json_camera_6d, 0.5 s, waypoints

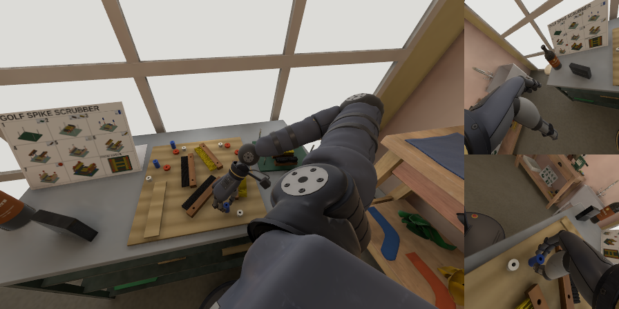R -21 190 592, 0 71 70, -82 41 -41, 16, tips 15 31 124, 24 62 125, 6 62 125, -10 41 64, -21 39 58. L -463 177 23, 0 71 70, 79 43 -44, 96, tips 15 12 123, 21 -106 124, 4 -106 125, -13 -107 122, -28 -104 102. Base. Head -52 44. Camera 604, 0 -71 -70
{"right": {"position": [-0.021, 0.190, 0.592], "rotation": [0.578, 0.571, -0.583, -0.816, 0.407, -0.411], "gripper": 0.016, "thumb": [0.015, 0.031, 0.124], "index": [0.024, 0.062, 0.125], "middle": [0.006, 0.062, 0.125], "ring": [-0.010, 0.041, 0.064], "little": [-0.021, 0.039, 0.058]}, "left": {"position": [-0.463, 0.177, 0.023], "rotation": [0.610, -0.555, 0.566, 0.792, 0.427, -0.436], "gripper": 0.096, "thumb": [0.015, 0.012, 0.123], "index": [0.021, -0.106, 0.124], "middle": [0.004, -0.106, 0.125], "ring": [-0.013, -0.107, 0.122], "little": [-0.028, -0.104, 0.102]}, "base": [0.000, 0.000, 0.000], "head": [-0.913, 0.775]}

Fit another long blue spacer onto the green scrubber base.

{"right": {"position": [0.032, 0.128, 0.579], "rotation": [0.517, 0.601, -0.609, -0.856, 0.363, -0.368], "gripper": 0.001, "thumb": [0.016, 0.041, 0.121], "index": [0.023, 0.057, 0.124], "middle": [0.006, 0.056, 0.123], "ring": [-0.010, 0.040, 0.058], "little": [-0.021, 0.039, 0.053]}, "left": {"position": [-0.463, 0.177, 0.023], "rotation": [0.610, -0.555, 0.565, 0.792, 0.427, -0.436], "gripper": 0.096, "thumb": [0.015, 0.012, 0.123], "index": [0.021, -0.106, 0.124], "middle": [0.004, -0.106, 0.125], "ring": [-0.013, -0.107, 0.122], "little": [-0.028, -0.104, 0.102]}, "base": [0.000, 0.000, 0.000], "head": [-0.913, 0.775]}
